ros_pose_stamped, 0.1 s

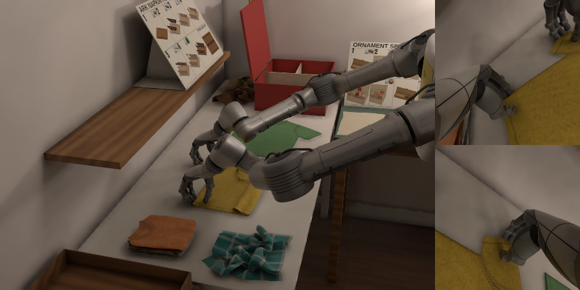R 812 -147 17, 3 0 -100, 100 -6 3, 28, tips 15 28 134, 25 72 135, 6 73 135, -11 73 131. L 758 71 17, 3 0 -100, -100 7 -3, 26, tips 15 -28 134, 25 -70 135, 7 -71 135, -11 -73 131. Base. Camera 265 1344 888, 28 -85 -45, -95 -30 -4
right_pose: {position: {x: 0.8123, y: -0.1469, z: 0.0170}, orientation: {x: 0.727, y: 0.687, z: 0.009, w: 0.009}}
right_gripper: {position: 0.0284}
right_thumb: {thumb_x: 0.0148, thumb_y: 0.0277, thumb_z: 0.1340}
right_index: {index_x: 0.0247, index_y: 0.0717, index_z: 0.1354}
right_middle: {middle_x: 0.0065, middle_y: 0.0729, middle_z: 0.1348}
right_ring: {ring_x: -0.0111, ring_y: 0.0733, ring_z: 0.1310}
left_pose: {position: {x: 0.7580, y: 0.0713, z: 0.0174}, orientation: {x: -0.684, y: 0.730, z: -0.011, w: 0.012}}
left_gripper: {position: 0.0263}
left_thumb: {thumb_x: 0.0149, thumb_y: -0.0282, thumb_z: 0.1344}
left_index: {index_x: 0.0249, index_y: -0.0699, index_z: 0.1354}
left_middle: {middle_x: 0.0066, middle_y: -0.0715, middle_z: 0.1353}
left_ring: {ring_x: -0.0111, ring_y: -0.0731, ring_z: 0.1311}
base: {forward: 0.0000, left: 0.0000, turn_left: 0.000}

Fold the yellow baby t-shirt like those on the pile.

right_pose: {position: {x: 0.8127, y: -0.1471, z: 0.0131}, orientation: {x: 0.727, y: 0.687, z: 0.010, w: 0.010}}
right_gripper: {position: 0.0211}
right_thumb: {thumb_x: 0.0157, thumb_y: 0.0310, thumb_z: 0.1339}
right_index: {index_x: 0.0247, index_y: 0.0668, index_z: 0.1354}
right_middle: {middle_x: 0.0065, middle_y: 0.0691, middle_z: 0.1348}
right_ring: {ring_x: -0.0111, ring_y: 0.0695, ring_z: 0.1310}
left_pose: {position: {x: 0.7584, y: 0.0711, z: 0.0137}, orientation: {x: -0.684, y: 0.729, z: -0.013, w: 0.012}}
left_gripper: {position: 0.0175}
left_thumb: {thumb_x: 0.0158, thumb_y: -0.0332, thumb_z: 0.1343}
left_index: {index_x: 0.0249, index_y: -0.0651, index_z: 0.1354}
left_middle: {middle_x: 0.0066, middle_y: -0.0667, middle_z: 0.1353}
left_ring: {ring_x: -0.0111, ring_y: -0.0693, ring_z: 0.1311}
base: {forward: 0.0000, left: -0.0001, turn_left: 0.000}
